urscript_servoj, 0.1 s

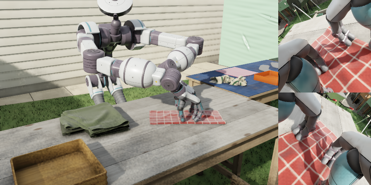R joints 114 19 -91 56 111 -55 -46, 926 19 827, 0 -2 -100, 28 96 -2, 44, tips 21 26 153, 30 90 154, 6 90 155. L joints 115 30 -95 97 49 -94 109, 811 90 825, -1 -1 -100, -76 -65 2, 44, tips 21 -26 153, 30 -90 154, 6 -91 155. Torso joints 366. Base. Camera 1803 -798 1383, -81 48 -33, 52 86 -2
servoj([1.9968, 0.3288, -1.5887, 0.9763, 1.9341, -0.9657, -0.7947]) # right
rq_move(160) # right
set_thumb([0.021, 0.026, 0.153]) # right
set_index([0.030, 0.090, 0.154]) # right
set_middle([0.006, 0.090, 0.155]) # right
servoj([2.0037, 0.5323, -1.6543, 1.6955, 0.8495, -1.6425, 1.9011]) # left
rq_move(160) # left
set_thumb([0.021, -0.026, 0.153]) # left
set_index([0.030, -0.090, 0.154]) # left
set_middle([0.006, -0.091, 0.155]) # left
set_torso([0.366])
set_base([0.000, 0.000, 0.0000])

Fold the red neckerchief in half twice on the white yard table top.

servoj([1.9915, 0.3274, -1.5875, 0.9732, 1.9319, -0.9632, -0.7979]) # right
set_thumb([0.022, 0.025, 0.153]) # right
set_middle([0.006, 0.091, 0.155]) # right
servoj([1.9983, 0.5315, -1.6555, 1.6931, 0.8447, -1.6391, 1.9026]) # left
set_middle([0.006, -0.090, 0.155]) # left
set_base([0.000, 0.000, 0.0002])
